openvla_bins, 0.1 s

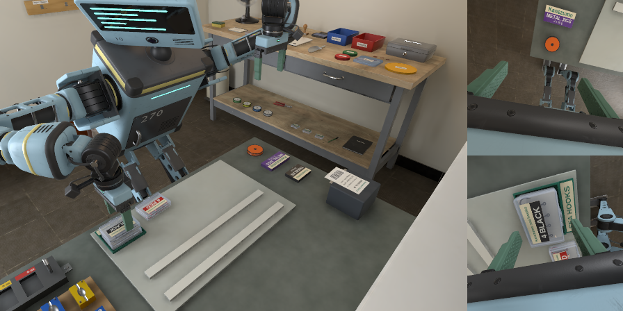R -300 163 828, -1 81 58, -72 -41 56, 77. L 120 -283 1054, -2 82 57, -69 40 -60, 110. Base. Camera 687, 2 -82 -57

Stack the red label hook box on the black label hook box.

136 120 140 128 126 127 180 128 128 128 128 128 128 255 128 128 128
